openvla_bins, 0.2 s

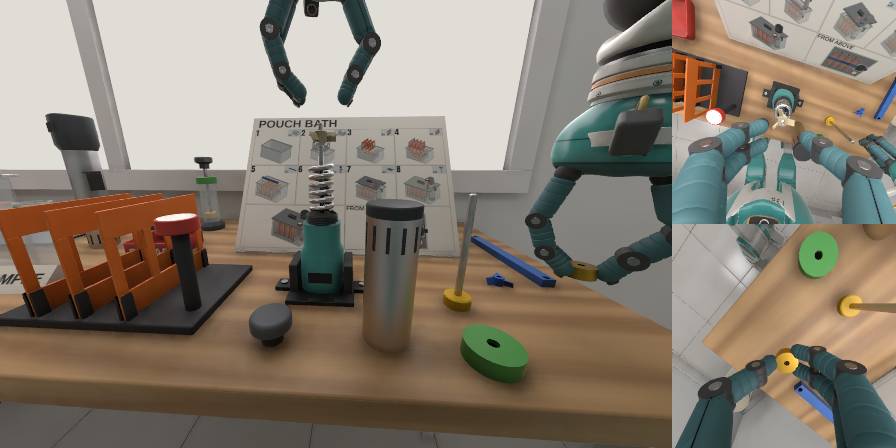R 251 39 225, 0 97 26, -70 -19 69, 13, tips 0 -15 145, 12 15 146, -12 16 147. L -15 -147 244, 0 97 26, 98 -5 17, 34, tips 0 26 145, 12 -25 146, -12 -25 146. Base. Camera 166, 0 -97 -26

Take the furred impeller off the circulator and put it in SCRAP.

128 152 134 128 128 128 1 128 128 128 128 128 128 128 128 128 128 128 128 128 128 128 70 128 128 128 128 128 128 128 128 128 128 128 128
